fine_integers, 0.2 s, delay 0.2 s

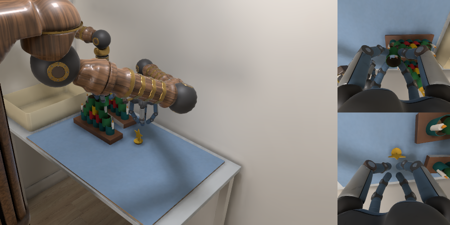R 666 -40 145, 0 0 -100, 81 59 0, 26, tips 0 -23 179, 23 0 179, 0 22 179, -23 0 179. L 549 114 264, 0 -1 -100, -69 72 -1, 41, tips 0 30 178, 31 0 178, 0 -31 178, -30 0 177. Base. Camera -380 -985 1021, 69 52 -50, 63 -77 7
66604,-3996,14532,14244,27977,-66,2558,0,-2273,17889,2262,4,17902,36,2245,17877,-2269,-5,17885,54862,11353,26424,-11651,29161,-132,4091,0,2994,17820,3134,19,17789,-3,-3058,17803,-3032,29,17742,0,0,0

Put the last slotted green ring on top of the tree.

64896,-2298,12995,14269,28020,-50,2574,0,-2237,17951,2299,3,17919,36,2282,17894,-2304,-5,17901,57138,19284,27436,-11859,29048,-85,2591,0,2652,17686,2709,20,17652,6,-2533,17589,-2684,26,17645,3,-7,-2
